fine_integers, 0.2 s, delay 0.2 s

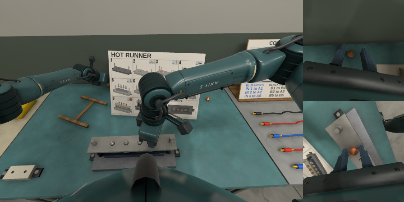R 314 -15 123, 0 0 -100, -95 32 0, 30. L 743 247 53, 68 -18 -71, -25 -97 0, 39. Base. Camera 110 -3 508, 70 -2 -71, -3 -100 0
31446,-1503,12319,-18265,25547,-12,2972,74323,24709,5289,27922,-3598,11556,3884,0,0,0

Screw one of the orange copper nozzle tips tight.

31472,-1502,12321,-19463,24645,-9,0,74324,24703,5293,27922,-3600,11557,3884,-15,3,0
